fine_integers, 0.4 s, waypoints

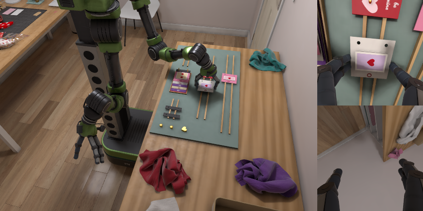R 119 -687 160, 16 -74 -65, 90 -16 41, 126, tips 0 -75 146, 12 74 147, -12 74 147. L 541 -47 43, 0 0 -100, 100 0 0, 85, tips 0 52 145, 12 -50 147, -12 -50 147. Base. Camera 540 -1069 985, -19 64 -74, 97 24 -4
11947,-68745,15981,19016,13239,-4080,12610,0,-7485,14559,1151,7363,14674,-1151,7363,14674,54080,-4741,4275,22244,22170,-61,8548,0,5226,14533,1151,-5032,14657,-1152,-5033,14666,0,0,0

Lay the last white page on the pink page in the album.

11910,-68744,15991,19013,13234,-4080,12610,0,-7483,14560,1151,7360,14675,-1152,7360,14675,48212,-2884,9974,22244,22159,-45,7053,0,4397,14612,1152,-4206,14667,-1152,-4213,14676,-4,7,2
